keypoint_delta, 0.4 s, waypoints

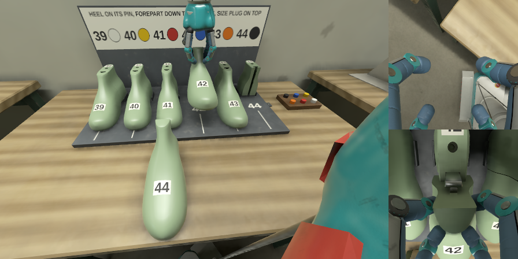R 14 133 460, 2 100 6, 77 2 -64, 34, tips 0 -26 122, 27 0 122, 0 22 122, -21 0 121. L -447 84 -59, -20 95 23, 4 -23 97, 65, tips 0 39 123, 39 0 123, 0 -39 123, -39 0 123. Base. Head -40 43. Camera 307, 0 68 73, 100 0 0

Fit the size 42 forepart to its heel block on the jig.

R500543500512500490489499508t500526486i461497473m504468478r531497479 L500500500500498505499500496t500499500i500500500m500501500r500500500 B500500500 E500500
